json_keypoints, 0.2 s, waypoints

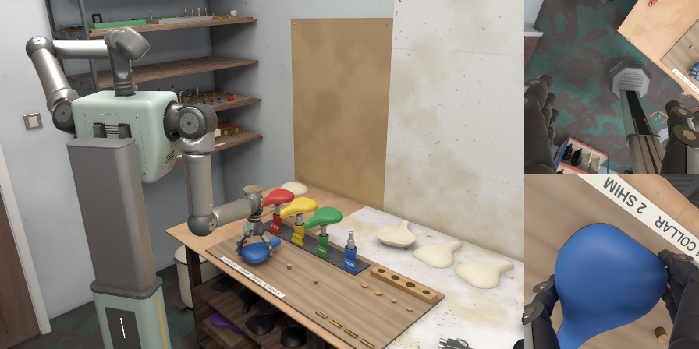R 369 -296 52, -9 3 -100, -8 100 3, 120, tips 0 -69 145, 23 61 146, 0 69 147, -23 63 146. L 451 263 601, 0 0 -100, 0 -100 0, 126, tips 0 76 145, 23 -74 147, 0 -74 147, -23 -74 147. Base. Camera -1207 -859 1059, 89 29 -36, 29 -96 -5
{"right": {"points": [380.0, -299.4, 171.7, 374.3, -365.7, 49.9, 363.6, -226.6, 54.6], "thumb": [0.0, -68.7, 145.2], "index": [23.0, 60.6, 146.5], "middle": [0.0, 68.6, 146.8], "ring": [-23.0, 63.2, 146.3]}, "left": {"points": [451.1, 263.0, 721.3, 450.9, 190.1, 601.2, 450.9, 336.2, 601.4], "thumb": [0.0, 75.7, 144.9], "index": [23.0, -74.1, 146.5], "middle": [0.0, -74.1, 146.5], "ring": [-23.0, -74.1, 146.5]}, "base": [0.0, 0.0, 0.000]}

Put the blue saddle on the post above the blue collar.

{"right": {"points": [380.0, -299.2, 171.8, 373.8, -357.6, 50.2, 364.2, -234.2, 54.5], "thumb": [0.0, -43.3, 148.2], "index": [23.0, 47.4, 148.5], "middle": [0.0, 54.5, 149.9], "ring": [-23.0, 46.2, 148.2]}, "left": {"points": [451.3, 262.8, 721.3, 451.0, 190.0, 601.2, 450.9, 336.1, 601.4]}}
